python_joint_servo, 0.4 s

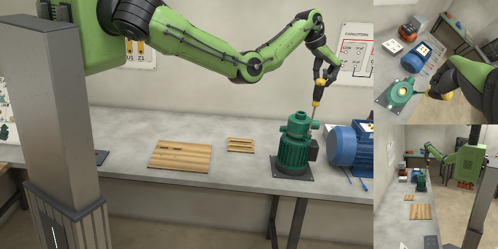R joints 51 32 64 -96 35, 609 -498 381, -12 7 -99, 52 -84 -12, 0, tips 15 40 124, 24 50 126, 6 52 125, -10 41 66. Torso joints 923. Base. Camera -530 -760 767, 72 52 -46, 60 -80 2
arm.servo_j([0.893, 0.562, 1.115, -1.679, 0.607])
arm.gripper.move(0.000)
arm.move_thumb(0.015, 0.040, 0.124)
arm.move_index(0.024, 0.050, 0.126)
arm.move_middle(0.006, 0.052, 0.125)
arm.move_ring(-0.010, 0.041, 0.066)
torso.move(0.923)
base.move(0.000, 0.000, 0.000)

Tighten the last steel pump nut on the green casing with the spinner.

arm.servo_j([0.694, 0.602, 1.392, -1.699, 1.466])
arm.move_thumb(0.016, 0.052, 0.121)
arm.move_index(0.022, 0.045, 0.123)
arm.move_middle(0.006, 0.047, 0.123)
arm.move_ring(-0.010, 0.041, 0.063)
